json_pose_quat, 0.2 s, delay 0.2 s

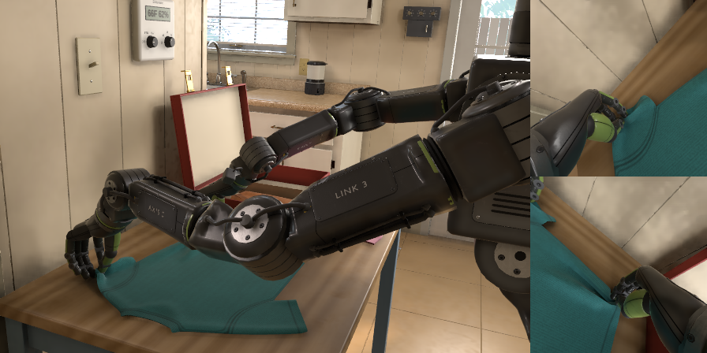R 616 -140 14, 4 0 -100, 100 -1 4, 0, tips 15 54 118, 23 51 124, 3 55 125, -12 51 122, -27 53 110. L 696 139 14, 4 0 -100, -96 27 -4, 0, tips 18 -50 119, 29 -57 124, 3 -54 124, -12 -54 122, -27 -56 109. Base. Camera 97 837 461, 35 -90 -27, -93 -38 4
{"right": {"position": [0.616, -0.140, 0.014], "rotation": [0.016, 0.710, 0.704, 0.014], "gripper": 0.000, "thumb": [0.015, 0.054, 0.118], "index": [0.023, 0.051, 0.124], "middle": [0.003, 0.055, 0.125], "ring": [-0.012, 0.051, 0.122], "little": [-0.027, 0.053, 0.110]}, "left": {"position": [0.696, 0.139, 0.014], "rotation": [0.015, -0.606, 0.795, -0.014], "gripper": 0.000, "thumb": [0.018, -0.050, 0.119], "index": [0.029, -0.057, 0.124], "middle": [0.003, -0.054, 0.124], "ring": [-0.012, -0.054, 0.122], "little": [-0.027, -0.056, 0.109]}, "base": [0.000, 0.000, 0.000]}

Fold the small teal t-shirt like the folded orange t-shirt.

{"right": {"position": [0.615, -0.141, 0.010], "rotation": [0.014, 0.710, 0.704, 0.011], "thumb": [0.020, 0.075, 0.105], "index": [0.019, 0.033, 0.116], "middle": [0.005, 0.043, 0.120], "ring": [-0.012, 0.050, 0.122], "little": [-0.027, 0.051, 0.110]}, "left": {"position": [0.694, 0.139, 0.009], "rotation": [0.013, -0.606, 0.796, -0.009], "thumb": [0.020, -0.074, 0.104], "index": [0.020, -0.038, 0.116], "middle": [0.005, -0.046, 0.120], "ring": [-0.012, -0.052, 0.122], "little": [-0.027, -0.054, 0.109]}}
